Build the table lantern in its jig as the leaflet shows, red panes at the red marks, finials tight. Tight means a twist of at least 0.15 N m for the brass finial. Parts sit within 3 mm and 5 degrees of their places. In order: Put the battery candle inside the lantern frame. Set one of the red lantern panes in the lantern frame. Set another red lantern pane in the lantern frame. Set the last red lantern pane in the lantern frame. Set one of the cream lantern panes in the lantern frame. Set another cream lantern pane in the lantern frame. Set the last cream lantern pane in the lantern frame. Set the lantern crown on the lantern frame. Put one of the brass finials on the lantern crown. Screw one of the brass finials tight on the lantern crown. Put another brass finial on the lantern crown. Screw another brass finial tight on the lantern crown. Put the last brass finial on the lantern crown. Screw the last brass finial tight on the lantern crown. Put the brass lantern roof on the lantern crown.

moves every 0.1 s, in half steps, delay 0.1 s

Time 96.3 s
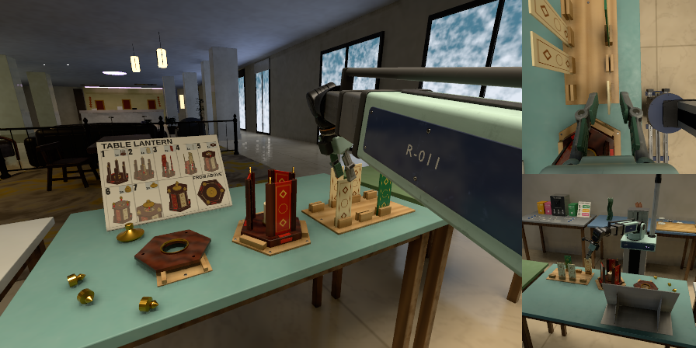C515 R561550422536591518544500410036e543500387

R508540503
R506528502
R503518502
hold
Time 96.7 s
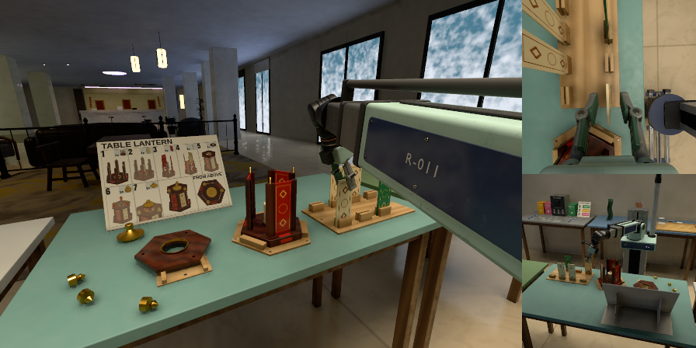C515 R563556423536591518544500410036e544506388

hold
hold
R500502500500500500464
hold
hold
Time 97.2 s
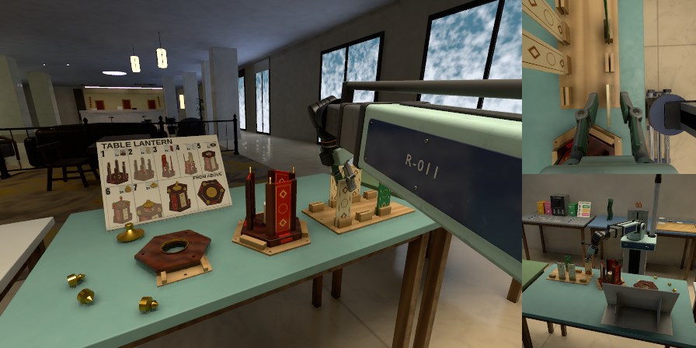C515 R563557423536591518544500410036e544507388

hold
hold
hold
hold
hold
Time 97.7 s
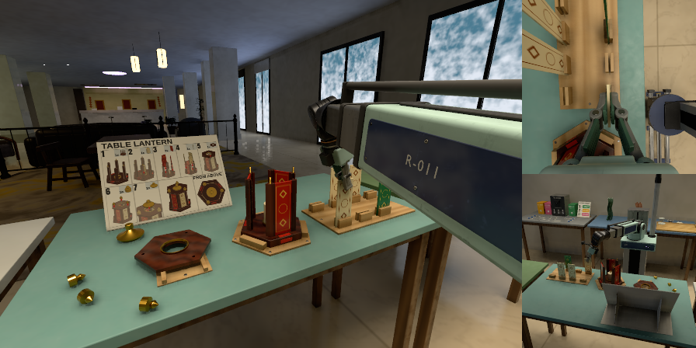C515 R563557423537591518544500410003e544507388

R500484500
R500464500
R496434499500492500500
R490414497500484500500
R479410494500472500500
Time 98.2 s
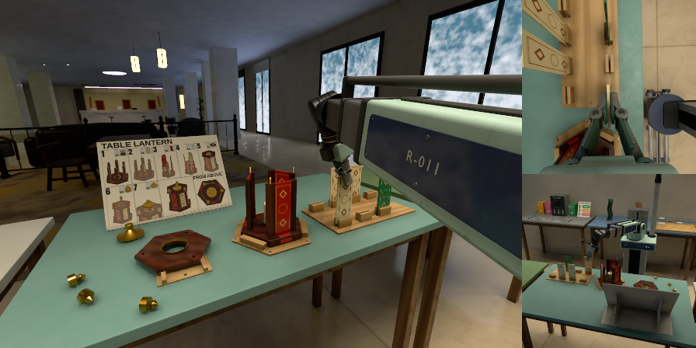C515 R563552423536591518545500411003e544503388

R472418491500462500500
R467428490500456500500
R466434492500452500500
R466438492500450500500
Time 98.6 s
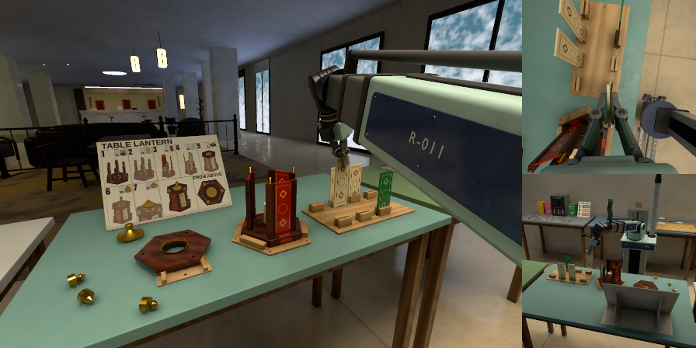C515 R559539422533591523558500419003e543491383

R466440492500450500500
R464442490500450500500
R462444491500452500500
R460446490502452501500
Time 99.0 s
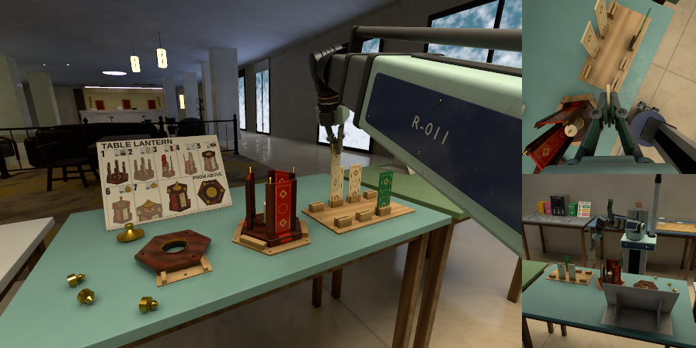C515 R553528420524591532581500441003e542483378

R457450487500452500500
R455454486500450500500
R453458486500450500500
R451462488500450500500
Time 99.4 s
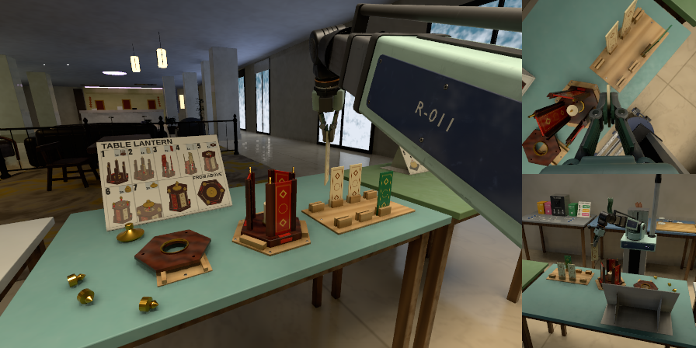C515 R547520419515591537593500462003e541476374

R450466487500452500500
R447468484500452500500
R443470482500452500500
R441474482502450501500
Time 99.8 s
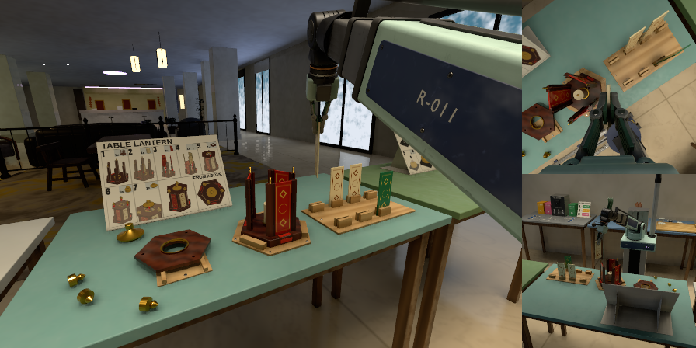C515 R538513416503591540600500493003e539471370

R441476482502450501500
R439480481499450502500
R437482480499452502500
R435484480500452500500
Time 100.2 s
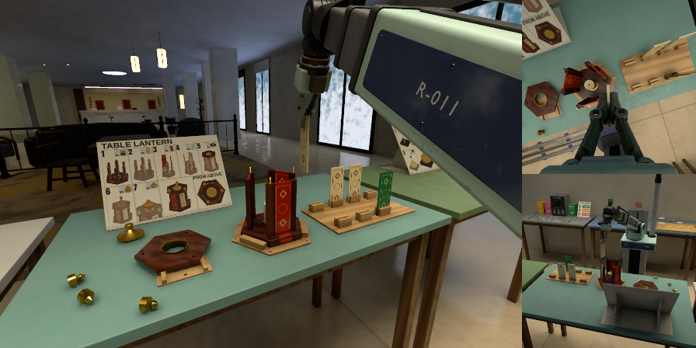C515 R528509413492591540598500521003e537468368

R435486480500452500500
R433488479500450500500
R433490479500450500500
R433490479500450500500
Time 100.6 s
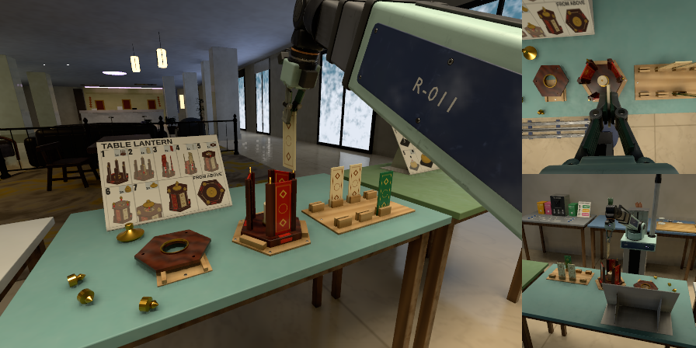C515 R517507410481591536588500547003e533466367

R433492479499450502500
R433494479499452502500
R435498480499452502500
R445508483500460500500
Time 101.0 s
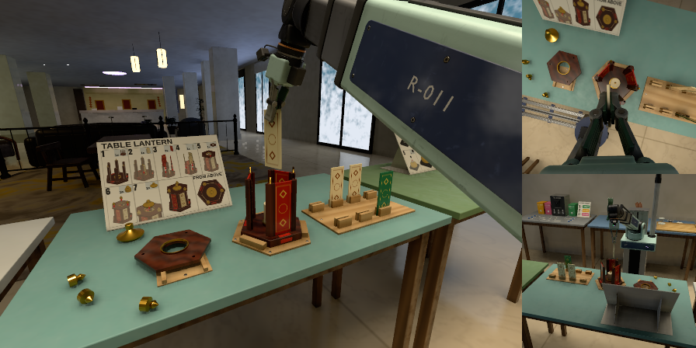C515 R506505406472591529571500570003e528464368

R458516486500470500500
R476524492500482500500
R489524494
R497518498
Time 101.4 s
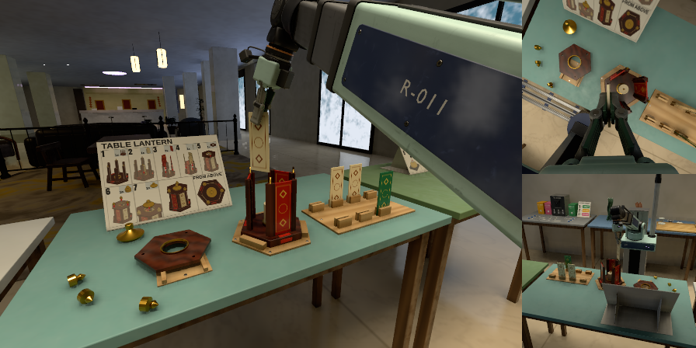C515 R498507404467592523557500582003e523466369

R500510500
hold
hold
hold
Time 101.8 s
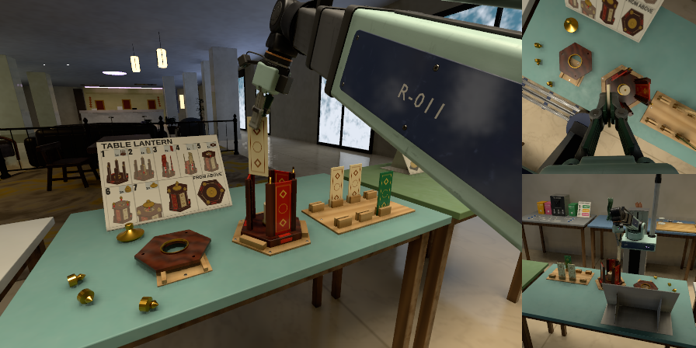C515 R498510404466591522555500583003e523468369

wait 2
R500502500
R500506500
R500510500
R498512499
R497514500
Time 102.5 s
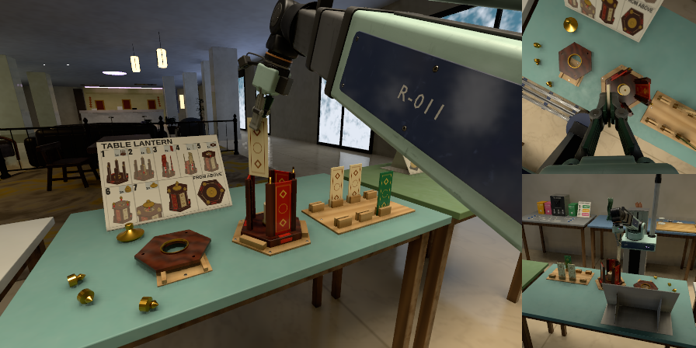C515 R498511404466591522556500583003e523469369

R497514500
R499514502
R500514500
R500514500
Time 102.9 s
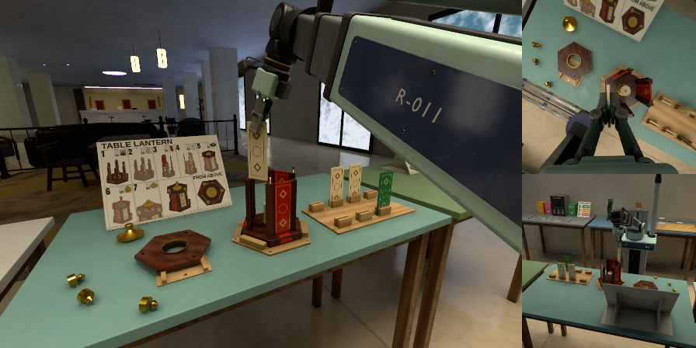C515 R498513404466591523556500583003e523471369

R500514500
R500512500
hold
hold
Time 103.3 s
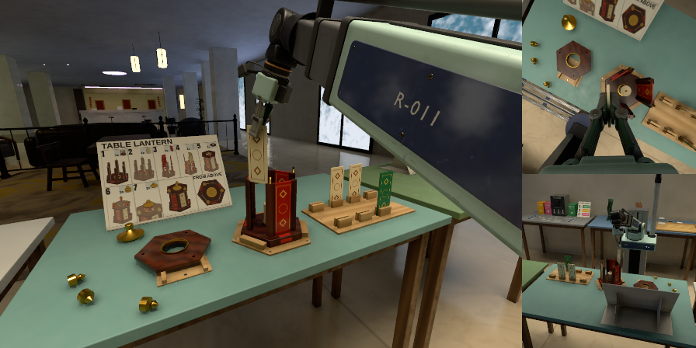C515 R498515404466591522556500583003e523473369

hold
hold
R500514500
R500532500
R500564500
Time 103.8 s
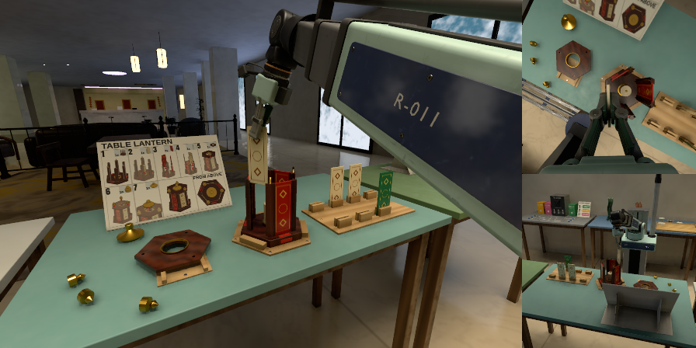C515 R498516404466591522556500583003e523473369

R500592500
R502614501
R502622501
R500614500
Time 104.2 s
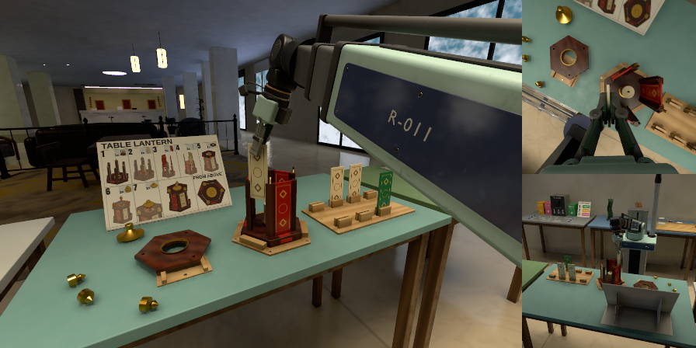C515 R498529404466591522556500583003e523485368

R500598500
R500574500
R500554500
R500538500
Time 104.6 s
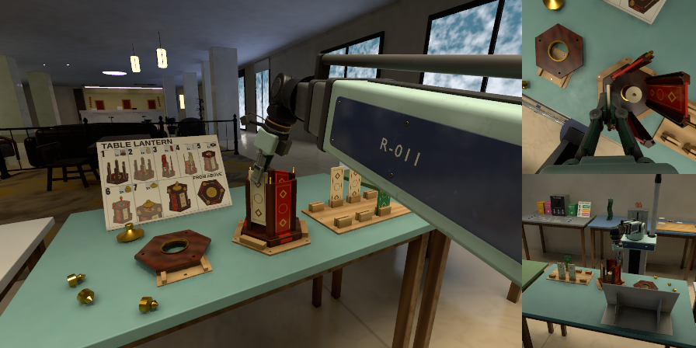C515 R498546404466591523556500583003e524499367

R500528500
hold
R500510500
hold
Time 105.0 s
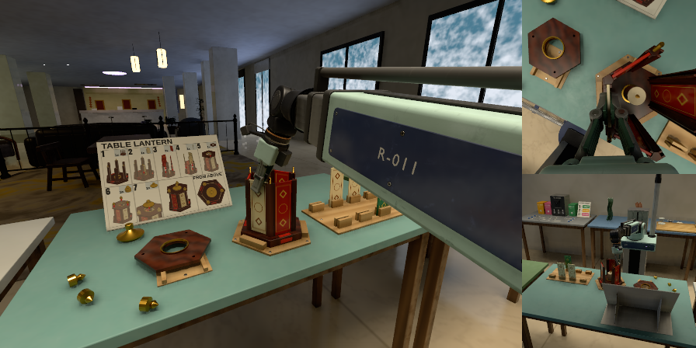C515 R498552404466591523556500583003e524503367

hold
R500502500500500500516
R500500500
hold
hold
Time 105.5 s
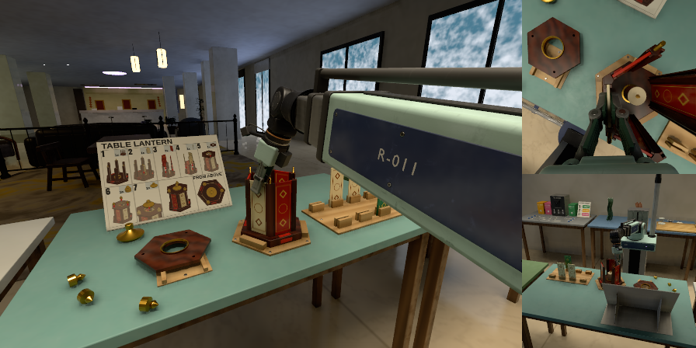C515 R498552404466591523556500583012e524503367

R500496500
R504482498
R508464496500502500500
R520436500500508500500
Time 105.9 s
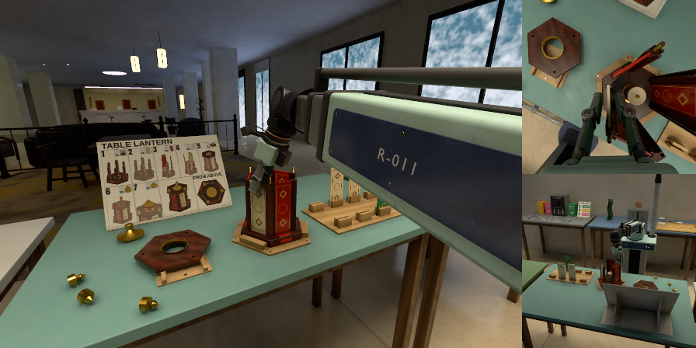C515 R498551404466591523556500583022e524503367

R530414507500518500514
R541412522500530500500
R548424532502540501500
R554448541502546501500
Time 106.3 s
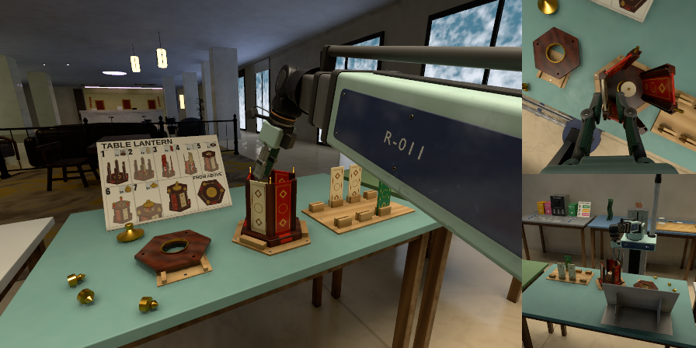C515 R502539405468591526562500578030e526493367

R559466548502548501500
R563482553502548501500
R566490555502548501500
R570496556500550500500
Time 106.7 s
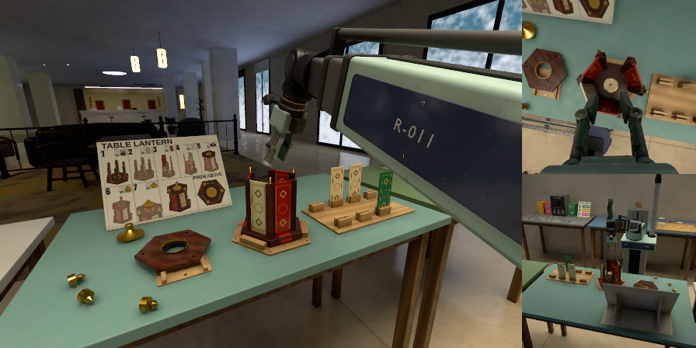C515 R511532412475591533581500559036e531487370

R570500556500550500500
R570504556500550500500
R572506558503548500500
R572508558503548500500
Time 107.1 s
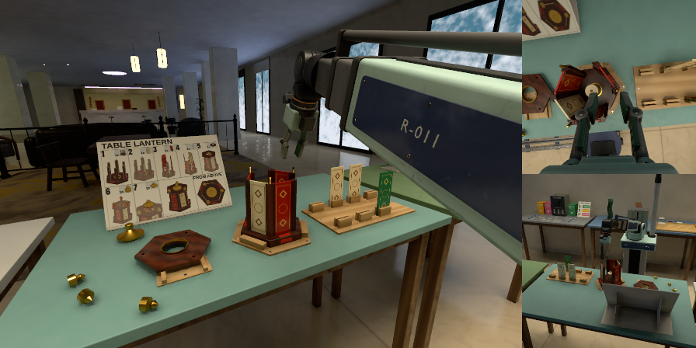C515 R523532421485591539594500534036e535487376

R572508558503548500500
R572508558501550498500
R572508558501550498500
R575508557501550498500
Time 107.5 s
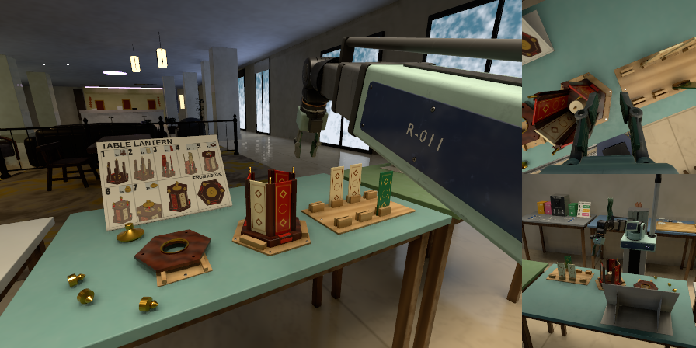C515 R535533431497590542600500507036e540488383

R573510556503548500500
R573510556503548500500
R573510556503548500500
R572508558501550498500
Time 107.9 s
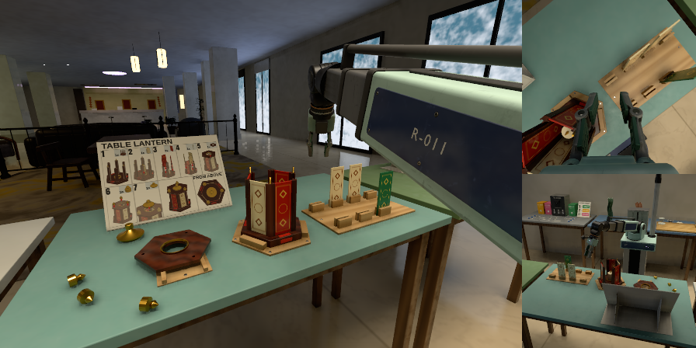C515 R547535440509590542598500479036e544489392

R572508558501550498500
R572510558501550498500
R573510556501548498500
R573508556501548498500
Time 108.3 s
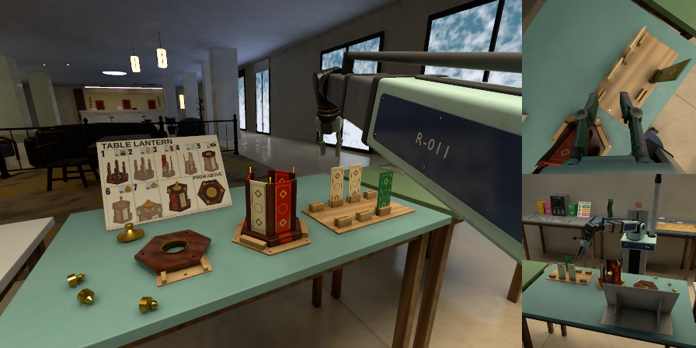C515 R559536450521590539588500453036e548490403

R573508556501548498500
R573510556501550498500
R573514556501550498500
R570516556501548498500
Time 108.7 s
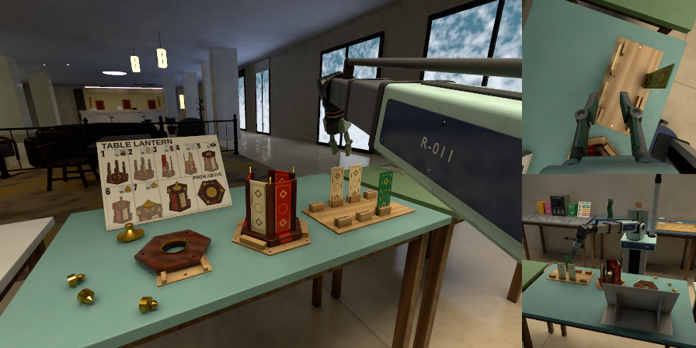C515 R571538459531589532572500430036e553491416

R570518553501546498500
R560522546500538500500
R548526536500530500500
R531528522
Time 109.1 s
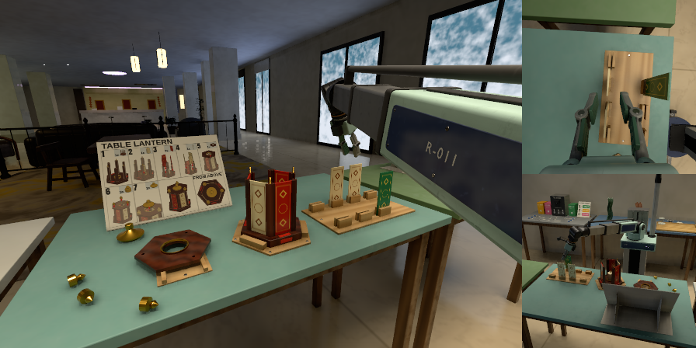C515 R582540468539589523551500414036e559493430

R519526512
R508518503
R503510502
hold
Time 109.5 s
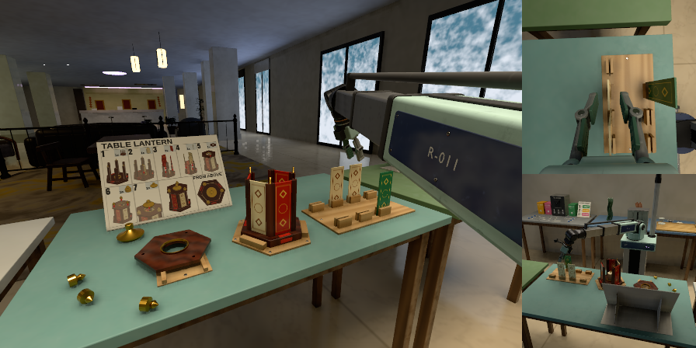C515 R586545471540589520545500410036e562497434

R500502500
hold
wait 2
R502514501
R505526504
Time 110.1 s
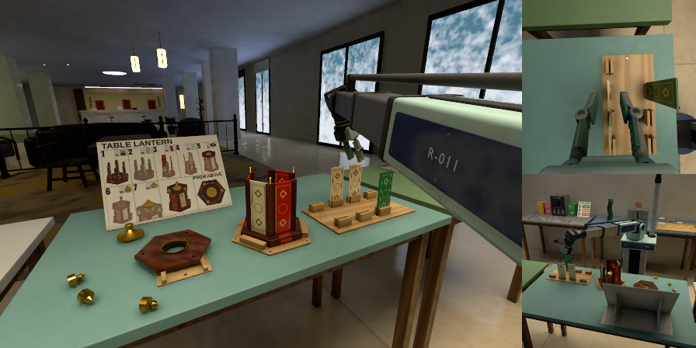C515 R587545471540589520545500411036e562498434

R506542505
R508548506
R508546506
R506540505
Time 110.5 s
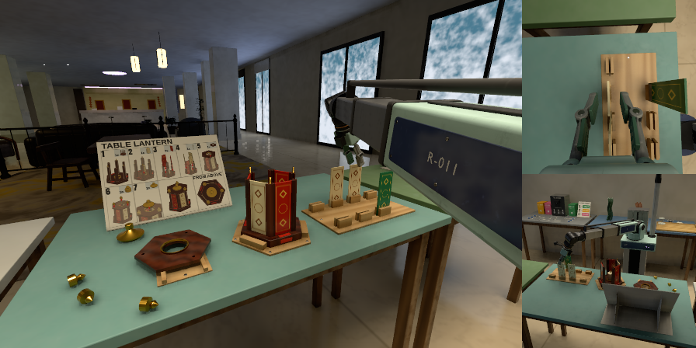C515 R587551471540589520545500411036e563502435

R505528504
R503518502
hold
hold
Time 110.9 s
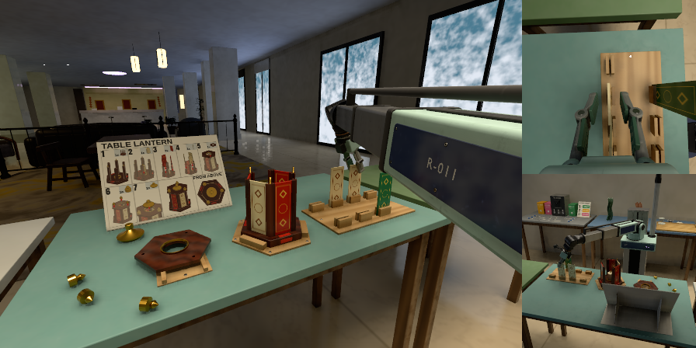C515 R588556472541589520545500411036e564507436

hold
R500500500500502500464
R500502500
hold
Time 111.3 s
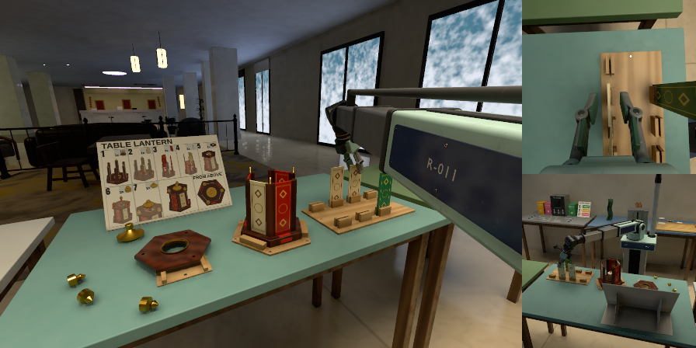C515 R588557472541589520544500410036e564508436

hold
hold
hold
hold
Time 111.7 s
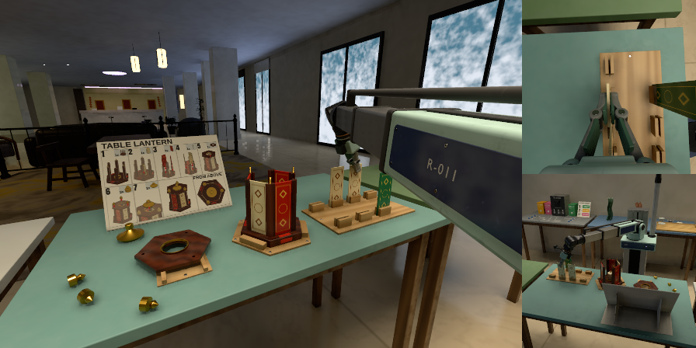C515 R589557472541589520544500410003e564508436

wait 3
R500484500
R500464500502498501500
R498430493502496501500
R494402485502492501500
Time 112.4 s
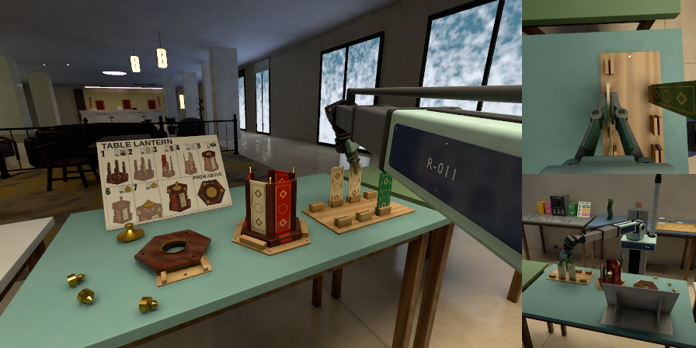C515 R589555472541589520544499410003e564506436

R487384467500484500500
R482380451500474500500
R476380439500468500500
R475382433500466500500
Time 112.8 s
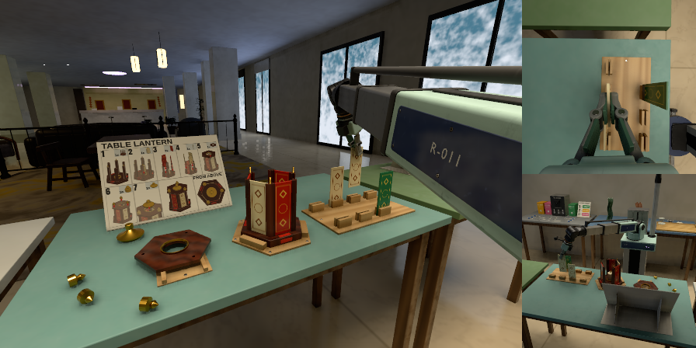C515 R587538468539589523551500414003e564491430

R472384431500464500500
R469388428501464498500
R460394424500462500500
R450402421500462500500
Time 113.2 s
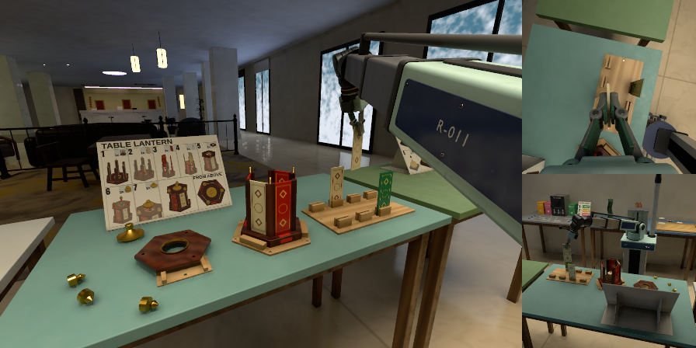C515 R582518457533589531567500426003e562475415

R436416416500460500500
R425432410500460500500
R415452407500460500500
R405472407500462500500
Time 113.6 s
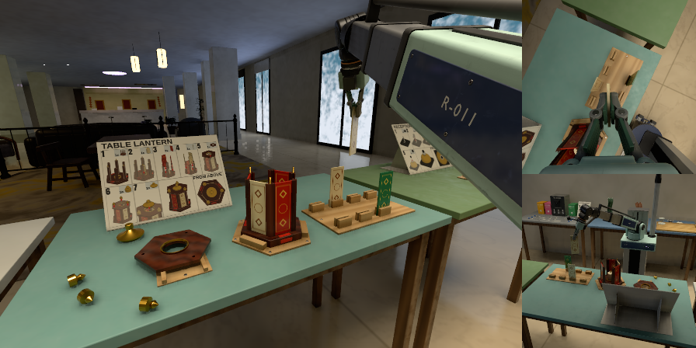C515 R573504443526589538582500443003e558462399

R396490413500464500500
R389498418500464500500
R385504427498464499500
R379508435500464500500
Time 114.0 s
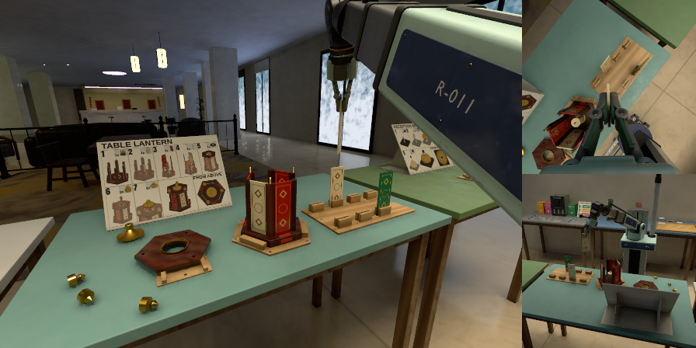C515 R556500428517589542592500462003e548461382

R373514448499464502500
R372520460499464502500
R385526470499468502500
R403536479499474502500
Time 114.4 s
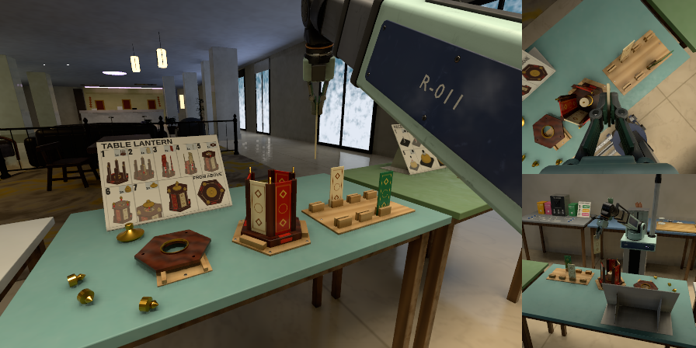C515 R538502420510589545598500479003e535463372

R437542487499484502500
R469544494
R490538497
R498532499
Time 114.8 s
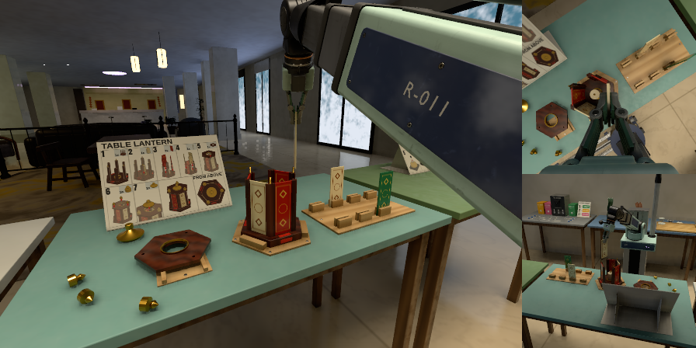C515 R523508416503589545600500493003e527468369

R500520500
hold
hold
hold
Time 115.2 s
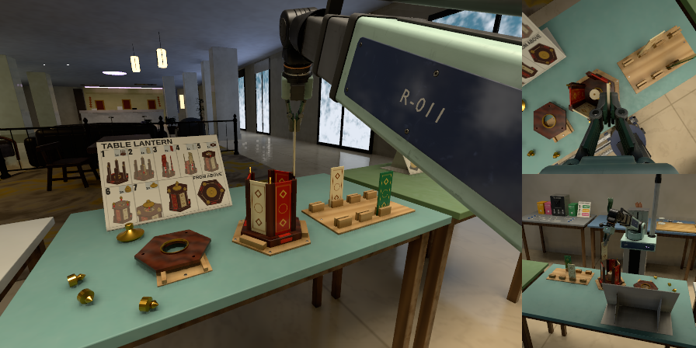C515 R523512416503589545600500493003e527472368

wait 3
R500502500
R502506501
R502510501
R503512500
R501514498
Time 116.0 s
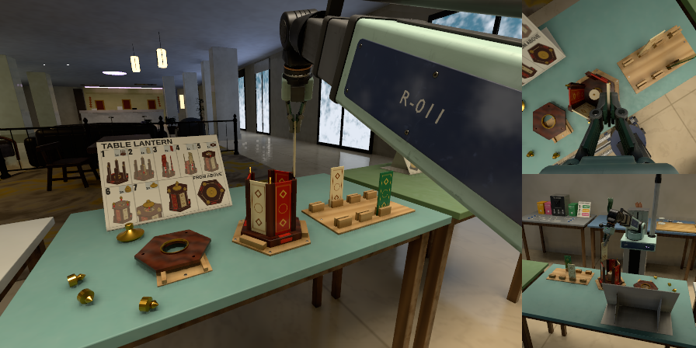C515 R523513416503589545600500493003e527472368

R500512500
R500510500
hold
hold
